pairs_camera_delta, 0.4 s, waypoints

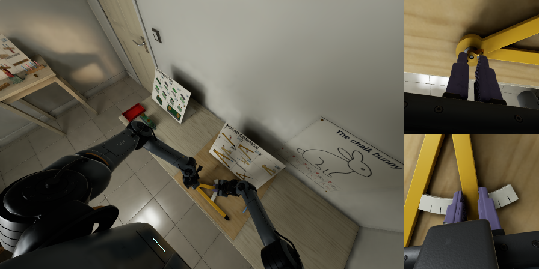R 90 363 911, -42 33 85, 19 -88 44, 21. L -62 324 896, 0 45 89, 70 64 -32, 14. Base. Camera 1011, 0 -45 -89

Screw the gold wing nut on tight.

R: position x=+0 y=+3 z=+3 rotation rx=-0.2 ry=+0.3 rz=+0.2 grip=-19 | L: position x=+0 y=+0 z=+0 rotation rx=-0.1 ry=-24.7 rz=-49.0 | base forward=+0 left=+0 turn_left=+0.1
